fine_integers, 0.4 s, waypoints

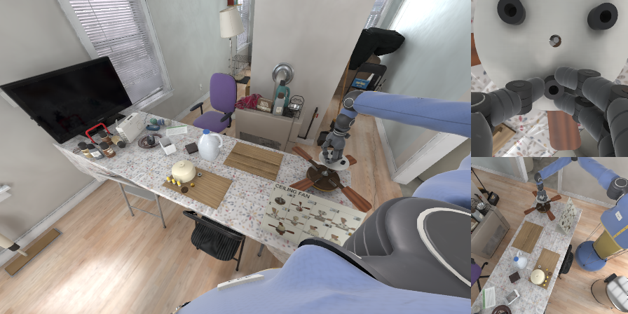R 526 -811 997, -6 -6 -100, -99 12 5, 8, tips 0 -15 175, 15 15 177, -15 16 177. Base. Head -23 46. Camera 128 -43 1698, 64 -27 -72, -39 -92 -1
52557,-81131,99695,20263,-22940,48,835,0,-1549,17475,1517,1476,17685,-1517,1594,17685,0,0,0,-3995,7986

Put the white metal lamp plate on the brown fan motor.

52493,-81180,93608,20229,-22915,99,0,0,1151,16075,1517,-1025,16384,-1517,-789,16583,2,-2,-3,-3972,7990
